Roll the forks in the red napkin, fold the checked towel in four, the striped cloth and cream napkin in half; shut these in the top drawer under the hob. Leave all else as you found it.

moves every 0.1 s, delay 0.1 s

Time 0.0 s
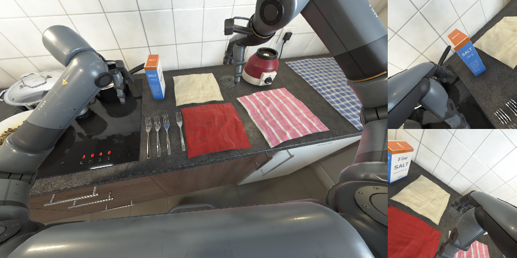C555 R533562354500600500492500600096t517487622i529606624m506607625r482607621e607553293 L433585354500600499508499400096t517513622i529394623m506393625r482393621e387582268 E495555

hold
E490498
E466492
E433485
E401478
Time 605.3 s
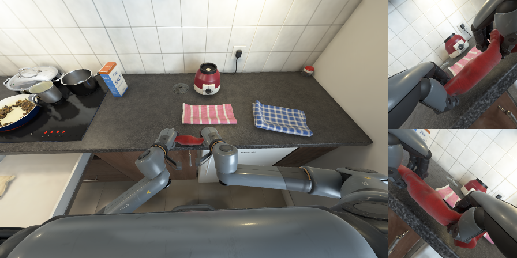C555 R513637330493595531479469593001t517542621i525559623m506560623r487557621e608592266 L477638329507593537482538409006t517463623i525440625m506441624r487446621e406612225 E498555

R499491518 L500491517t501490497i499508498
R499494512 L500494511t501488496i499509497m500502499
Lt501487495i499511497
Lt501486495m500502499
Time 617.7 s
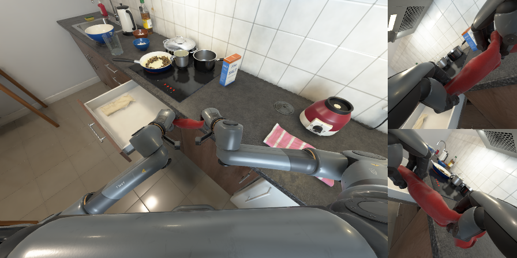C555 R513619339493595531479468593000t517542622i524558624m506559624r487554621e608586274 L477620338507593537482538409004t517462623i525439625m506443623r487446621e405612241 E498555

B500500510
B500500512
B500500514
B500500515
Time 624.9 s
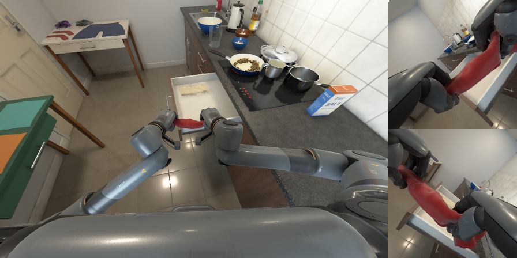C555 R513619339493595531479468593000t517542622i524558624m506558624r487554621e608586274 L477620338507593537482538409004t517462623i525439625m506443623r487446621e405612241 E498555

B500500513
B500500515
B500500515
B500500516
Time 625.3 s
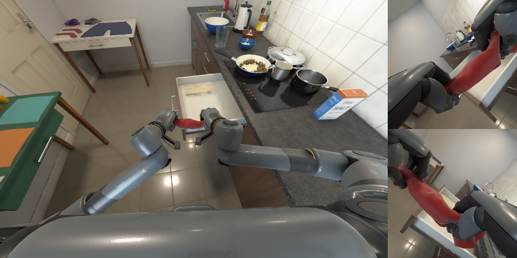C555 R513619339493595531479468593000t517542622i524558624m506558624r487554621e608586274 L477620338507593537482538409004t517462623i525439625m506443623r487446621e405612241 E498555

B500500517
B500500517
B500500517
B500500516
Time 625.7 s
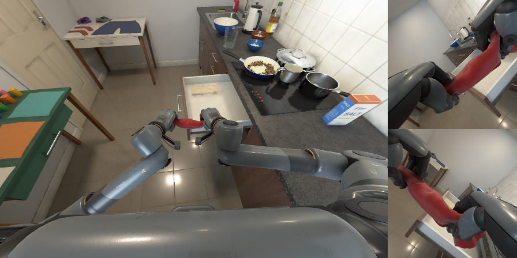C555 R513619339493595531479468593000t517542622i524558624m506558624r487554621e608586275 L477620338507593537482538409004t517462623i525439625m506443623r487446621e405612241 E498555

B500500516
B500500515
B500500514
B500500512
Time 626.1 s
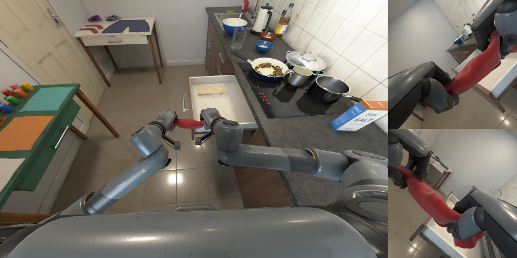C555 R513619339493595531479468593000t517542622i524558624m506558624r487554621e608586275 L477620338507593537482538409004t517462623i525439625m506443623r487446621e405612241 E498555

B500500510
B500500508
B500500506
B500500504
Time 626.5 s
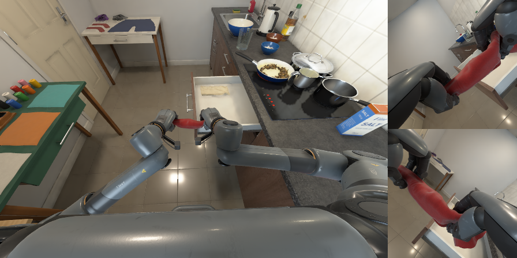C555 R513619339493595531479468593000t517542622i524558624m506558624r487554621e608586274 L477620338507593537482538409004t517462623i525439625m506443623r487446621e405612241 E498555

hold
B500500503
B500500509
B500500516
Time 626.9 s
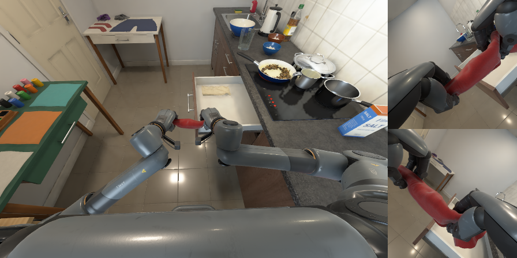C555 R513619339493595531479468593000t517542622i524558624m506558624r487554621e608586274 L477620338507593537482538409004t517462623i525439625m506443623r487446621e405612241 E498555

B500500522
B500500524
R499499500 L499499499 B500500523
B500500518
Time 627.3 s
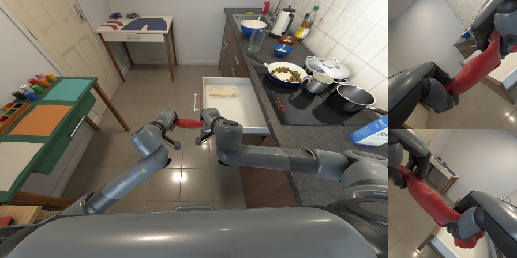C555 R513619339493595531479468593000t517542622i524558624m506558624r487554621e609586274 L477620338507593537482538409004t517462623i525439625m506443623r487446621e406612241 E498555

L501500500 B500500512
hold
hold
B502500498
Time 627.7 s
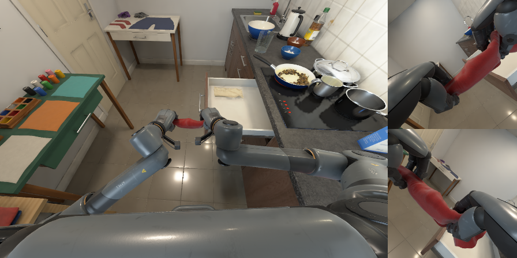C555 R513619340493595531479468593000t517542622i524558624m506558624r487554621e608586275 L477620338507593537482538409004t517462623i525439625m506443623r487446621e405612241 E498555

L500499499 B504500497
R500500500 B505500497
B506500497
B507500496
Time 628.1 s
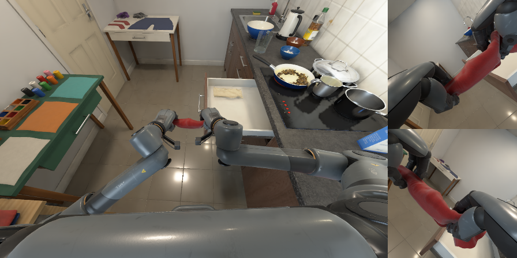C555 R513619339493595531479468593000t517542622i524558624m506558624r487554621e608586274 L477620338507593537482538409004t517462623i525439625m506443623r487446621e405612240 E498555

B508500495
B509500495
B510500496
B510500496
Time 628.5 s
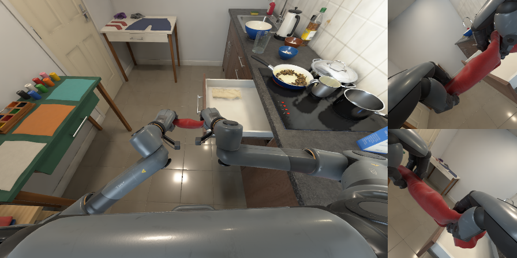C555 R513619339493595531479468593000t517542622i524558624m506558624r487554621e608586274 L477620338507593537482538409004t517462623i525439625m506443623r487446621e405612240 E498555

B510500495
B510500495
B510500495
B510500496
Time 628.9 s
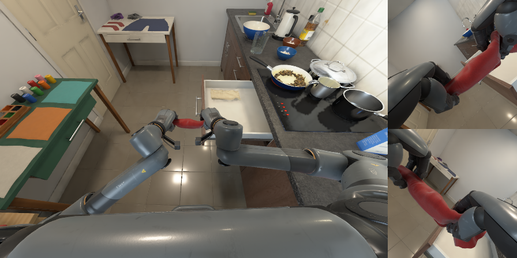C555 R513619339493595531479468593000t517542622i524558624m506558624r487554621e608586274 L477620338507593537482538409004t517462623i525439625m506443623r487446621e405612240 E498555

B509500496
B508500497
B507500497
B506500497
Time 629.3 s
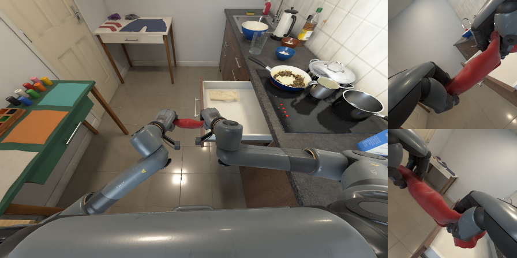C555 R513619339493595531479469593000t517542622i524558624m506558624r487554621e608586274 L477620338507593537482538409004t517462623i525439625m506443623r487446621e405612240 E498555

B504500498
B503500499
hold
B501500500
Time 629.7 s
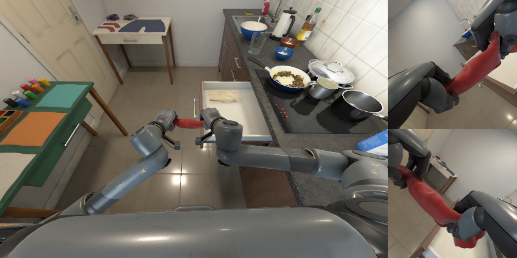C555 R513619339493595531479468593000t517542622i524558624m506558624r487554621e608586274 L477620338507593537482538409004t517462623i525439625m506443623r487446621e405612240 E498555

B501500499
B503500499
B505500498
B506500497
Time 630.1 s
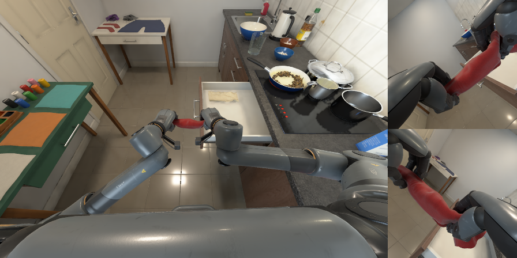C555 R513619340493595531479468593000t517542622i524558624m506558624r487554621e608586275 L477620338507593537482538409004t517462623i525439625m506443623r487446621e405612241 E498555

B507500496
B508500496
B509500496
B509500495
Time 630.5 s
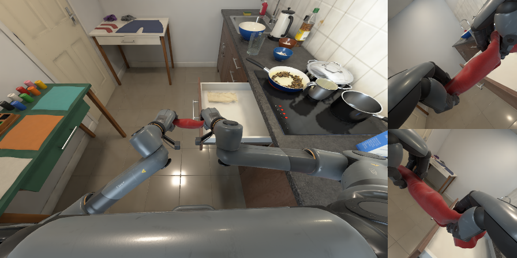C555 R513619339493595531479468593000t517542622i524558624m506558624r487554621e608586274 L477620338507593537482538409004t517462623i525439625m506443623r487446621e405612240 E498555

B510500495
B510500495
B510500496
B510500496
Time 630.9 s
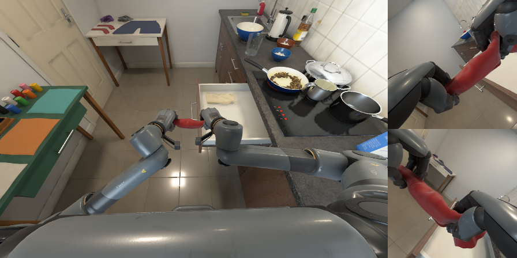C555 R513619339493595531479468593000t517542622i524558624m506558624r487554621e608586274 L477620338507593537482538409004t517462623i525439625m506443623r487446621e405612240 E498555

B510500496
B509500496
B508500496
B506500497
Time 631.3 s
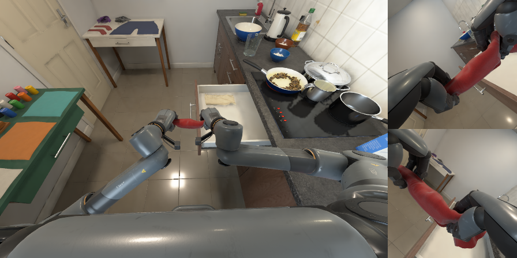C555 R513619339493595531479469593000t517542622i524558624m506558624r487554621e608586274 L477620338507593537482538409004t517462623i525439625m506443623r487446621e405612240 E498555

B505500497
B504500498
hold
B501500500
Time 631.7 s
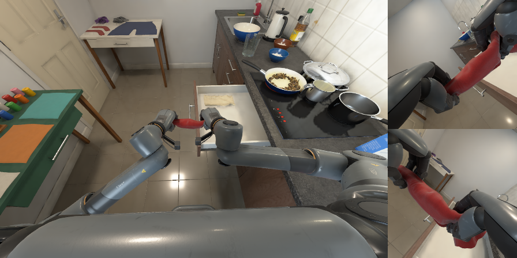C555 R513619339493595531479468593000t517542622i524558624m506558624r487554621e608586275 L477620338507593537482538409004t517462623i525439625m506443623r487446621e405612240 E498555

hold
B502500499
B504500499
B506500498
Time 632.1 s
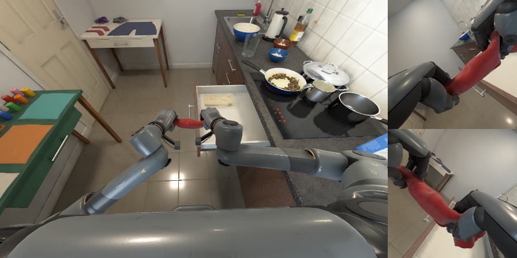C555 R513619340493595531479468593000t517542622i524558624m506558624r487554621e608586275 L477620338507593537482538409004t517462623i525439625m506443623r487446621e405612241 E498555

B507500497
B508500496
B508500495
B509500495
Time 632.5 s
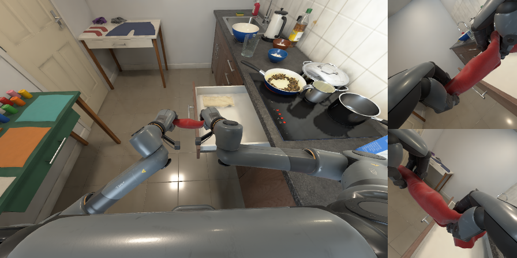C555 R513619339493595531479468593000t517542622i524558624m506558624r487554621e608586274 L477620338507593537482538409004t517462623i525439625m506443623r487446621e405612240 E498555

B510500495
B510500495
B510500495
B510500496
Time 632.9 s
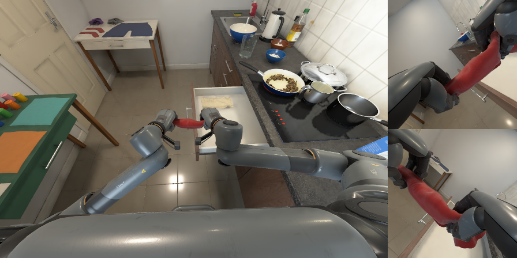C555 R513619339493595531479469593000t517542622i524558624m506558624r487554621e608586274 L477620338507593537482538409004t517462623i525439625m506443623r487446621e405612240 E498555

B510500496
B509500496
B508500496
B506500497
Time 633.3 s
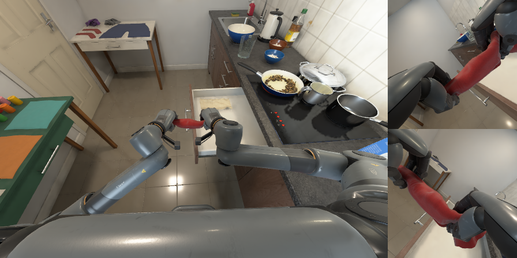C555 R513619339493595531479469593000t517542622i524558624m506558624r487554621e608586274 L477620338507593537482538409004t517462623i525439625m506443623r487446621e405612240 E498555

B505500498
B504500498
hold
B501500500
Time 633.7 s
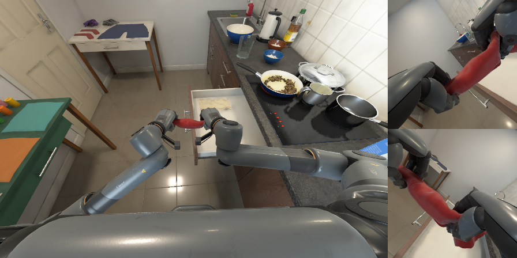C555 R513619339493595531479468593000t517542622i524558624m506558624r487554621e608586275 L477620338507593537482538409004t517462623i525439625m506443623r487446621e405612240 E498555

B501500500
B503500500
B504500499
B505500498
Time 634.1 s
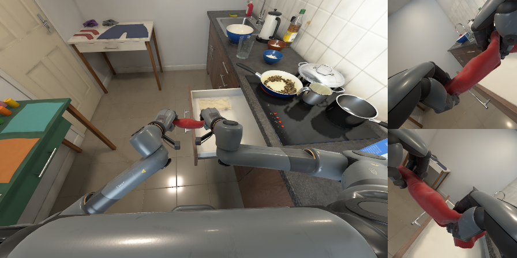C555 R513619340493595531479468593000t517542622i524558624m506558624r487554621e608586275 L477620338507593537482538409004t517462623i525439625m506443623r487446621e405612241 E498555

B506500497
B508500496
B509500495
B510500495
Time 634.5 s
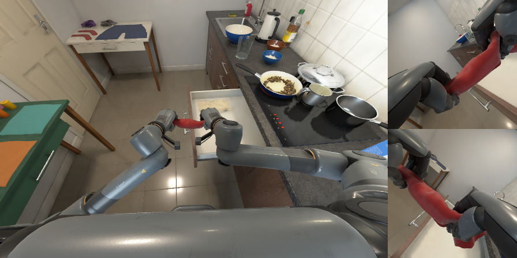C555 R513619340493595531479468593000t517542622i524558624m506558624r487554621e608586275 L477620338507593537482538409004t517462623i525439625m506443623r487446621e405612240 E498555

B510500495
B510500495
B510500495
B510500495
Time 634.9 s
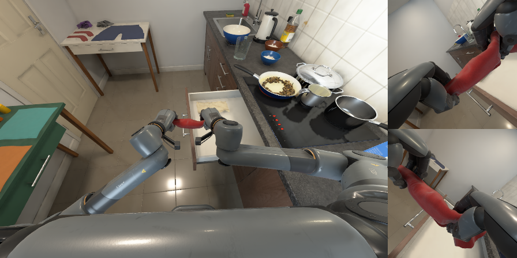C555 R513619339493595531479469593000t517542622i524558624m506558624r487554621e608586274 L477620338507593537482538409004t517462623i525439625m506443623r487446621e405612240 E498555

B509500496
B508500496
B508500497
B507500497
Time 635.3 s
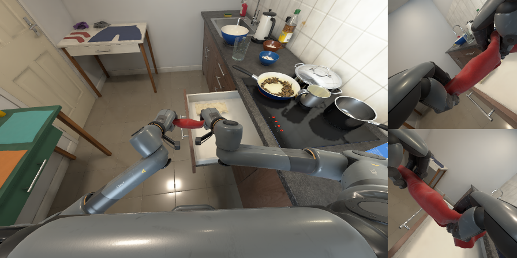C555 R513619339493595531479469593000t517542622i524558624m506558624r487554621e608586274 L477620338507593537482538409004t517462623i525439625m506443623r487446621e405612240 E498555

B506500498
B504500498
hold
B501500499
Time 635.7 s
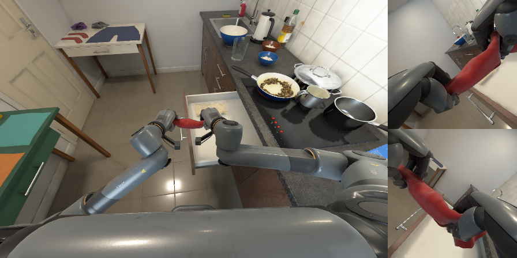C555 R513619339493595531479469593000t517542622i524558624m506558624r487554621e608586274 L477620338507593537482538409004t517462623i525439625m506443623r487446621e405612240 E498555

hold
B502500499
B504500499
B506500498
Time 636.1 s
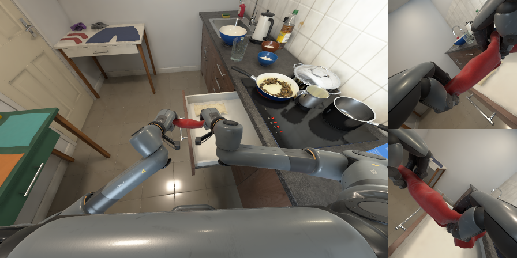C555 R513619340493595531479468593000t517542622i524558624m506558624r487554621e608586275 L477620338507593537482538409004t517462623i525439625m506443623r487446621e405612241 E498555

B506500497
B507500496
B509500496
B510500496
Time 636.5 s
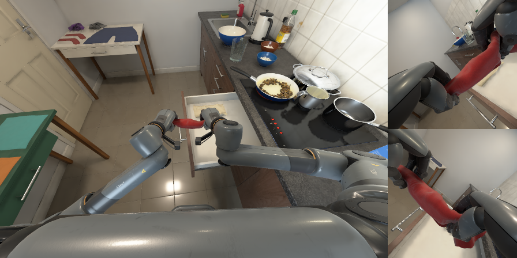C555 R513619339493595531479468593000t517542622i524558624m506558624r487554621e608586274 L477620338507593537482538409004t517462623i525439625m506443623r487446621e405612240 E498555

B510500495
B510500495
B510500495
B510500495
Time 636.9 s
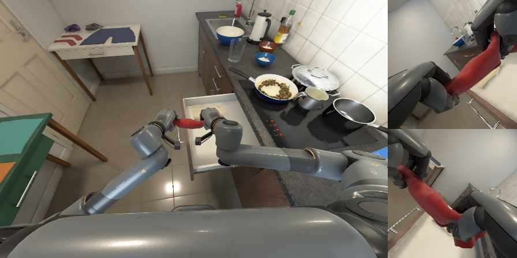C555 R513619339493595531479469593000t517542622i524558624m506558624r487554621e608586274 L477620338507593537482538409004t517462623i525439625m506443623r487446621e405612240 E498555

B509500495
B509500496
B508500497
B507500497
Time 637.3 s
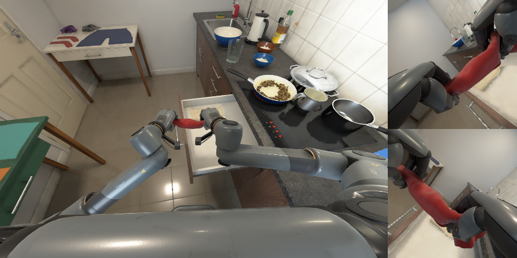C555 R513619339493595531479468593000t517542622i524558624m506558624r487554621e608586274 L477620338507593537482538409004t517462623i525439625m506443623r487446621e405612240 E498555

B506500497
B505500498
B503500499
hold
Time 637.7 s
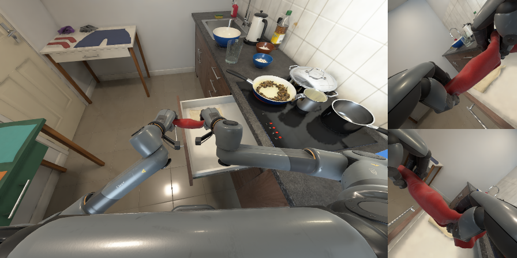C555 R513619339493595531479469593000t517542622i524558624m506558624r487554621e608586274 L477620338507593537482538409004t517462623i525439625m506443623r487446621e405612240 E498555

B501500500
B502500499
B503500499
B504500498
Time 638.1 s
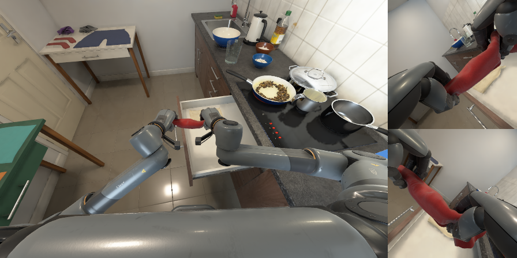C555 R513619340493595531479468593000t517542622i524558624m506558624r487554621e608586275 L477620338507593537482538409004t517462623i525439625m506443623r487446621e405612241 E498555

B506500497
B507500497
B508500496
B509500496
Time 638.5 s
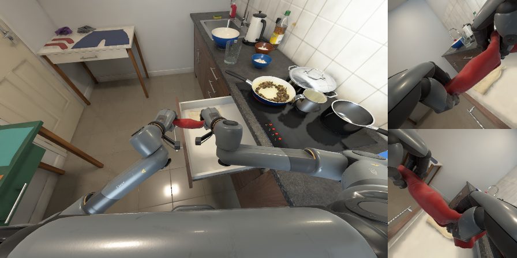C555 R513619339493595531479468593000t517542622i524558624m506558624r487554621e608586275 L477620338507593537482538409004t517462623i525439625m506443623r487446621e405612241 E498555

B510500495
B510500495
B510500495
B510500495
